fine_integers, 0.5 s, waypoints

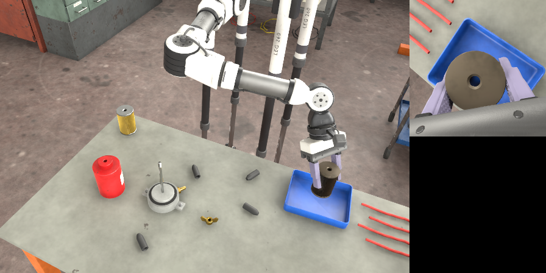R 537 521 100, 24 42 -87, 87 -49 0, 55. Camera 1217 595 808, -60 -41 -68, -58 81 2
53723,52138,9961,-24317,-14239,-6315,5503

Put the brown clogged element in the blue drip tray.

53743,52070,7206,-24336,-14230,-6309,4506
